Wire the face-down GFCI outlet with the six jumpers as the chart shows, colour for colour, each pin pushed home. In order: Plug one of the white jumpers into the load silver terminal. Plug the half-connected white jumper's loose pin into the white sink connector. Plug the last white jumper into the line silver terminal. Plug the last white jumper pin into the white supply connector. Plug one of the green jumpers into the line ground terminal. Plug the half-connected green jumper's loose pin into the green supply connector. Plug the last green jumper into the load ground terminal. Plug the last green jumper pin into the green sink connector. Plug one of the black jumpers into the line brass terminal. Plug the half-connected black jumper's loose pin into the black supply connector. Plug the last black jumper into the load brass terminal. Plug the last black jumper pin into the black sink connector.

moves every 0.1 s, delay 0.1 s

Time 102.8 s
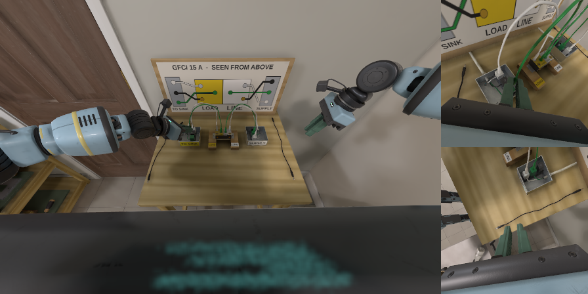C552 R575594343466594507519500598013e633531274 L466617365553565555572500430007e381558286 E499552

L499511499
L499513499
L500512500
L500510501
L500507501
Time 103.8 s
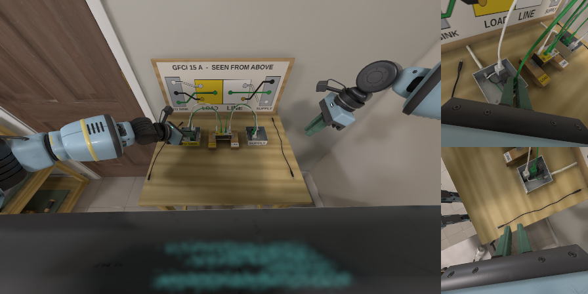C552 R575594343466594507519500598013e633531274 L465624365553565555572500430007e382562286 E499552

hold
L501508501
L500513500499500500500
L500516500498500501500
L500518499497500502500
L500522499497500503500
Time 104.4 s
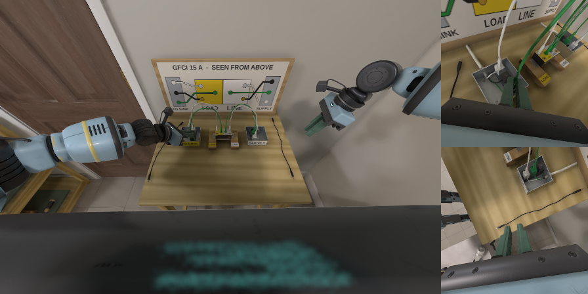C552 R575594343466594507519500598013e633531275 L465625365553564555572500430007e382563286 E499552

L499524498496500503500
L499524498
hold
L499521498495499504500
hold
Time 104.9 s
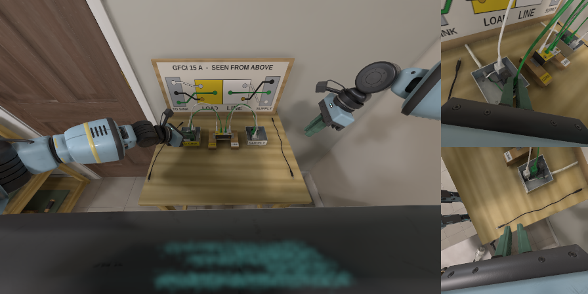C552 R575594343466594507519500598013e633531275 L465626366554563556572501430007e382564286 E499552

hold
L500512499496500503500
L500506500497500502500
L501504500498500501500
hold
